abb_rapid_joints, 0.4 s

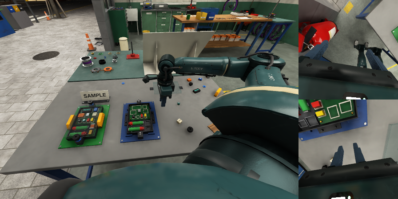R joints 74 76 -81 117 -96 86 -19, 380 -348 69, 0 0 -100, 86 -51 0, 29. L joints -24 119 26 97 116 -86 19, 421 416 238, 0 0 -100, 0 -100 0, 110. Torso joints 397. Base. Head -37 44. Camera 95 -49 479, 58 -43 -69, -60 -80 0
T_ROB_R: MoveAbsJ [74.2,76.3,-80.9,116.6,-96.1,86.3,-18.9], vmax, fine, tool0;
T_ROB_R: g_MoveTo 29.0;
T_ROB_L: MoveAbsJ [-24.1,119.2,25.8,97.1,116.2,-85.5,18.7], vmax, fine, tool0;
T_ROB_L: g_MoveTo 110.0;
Set_torso [397.4];
Set_base [0.0,0.0,0.0];
Set_head [-36.7,44.0];

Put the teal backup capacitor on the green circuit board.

T_ROB_R: MoveAbsJ [71.0,88.5,-80.2,110.8,-93.8,81.8,-36.6], vmax, fine, tool0;
T_ROB_R: g_MoveTo 30.0;
T_ROB_L: MoveAbsJ [-24.3,119.3,25.8,97.1,116.2,-85.5,18.7], vmax, fine, tool0;
Set_base [0.1,0.0,0.0];
